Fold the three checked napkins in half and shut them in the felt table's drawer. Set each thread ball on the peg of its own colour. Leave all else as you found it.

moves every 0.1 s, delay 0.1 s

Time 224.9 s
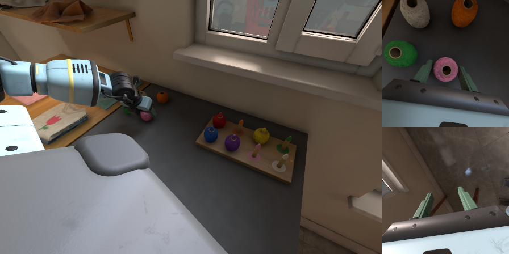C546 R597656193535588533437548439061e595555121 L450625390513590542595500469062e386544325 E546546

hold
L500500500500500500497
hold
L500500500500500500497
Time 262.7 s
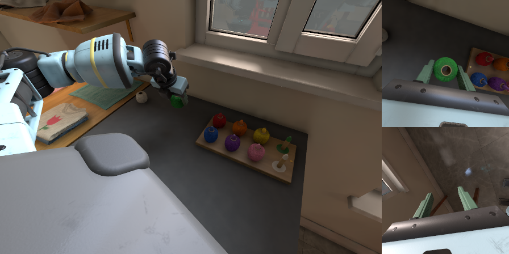C546 R597657193535588533437548439061e595555121 L489599378520590538588500453053e404551337 E546546

L529500490500506500500
L529500490500506499500e520504509
L529499489501506499500e522502509
L530499489500507500500
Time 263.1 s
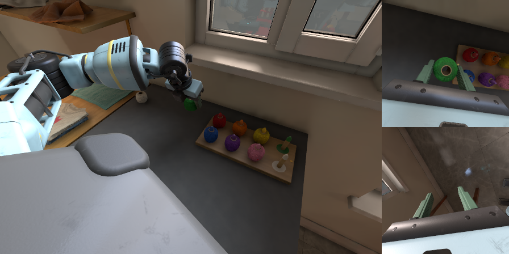C546 R597657193535588533437548439061e595555121 L502599373524590536583500445053e413553341 E546546

L530500489500507500500
L529500490500506500500
L529500490500506500500
L529500489500506500500
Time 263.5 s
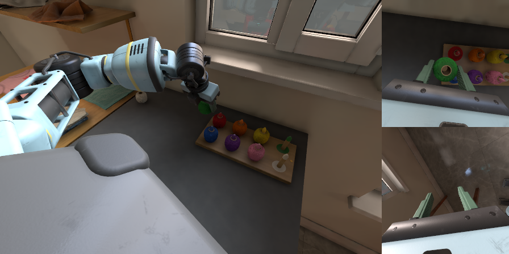C546 R597656193535588533437548439061e595555121 L515598368527590534577500437053e424555344 E546546

L529500489500506500500
L529499489500507499500
L529499490500506499500
L529499490500506500500
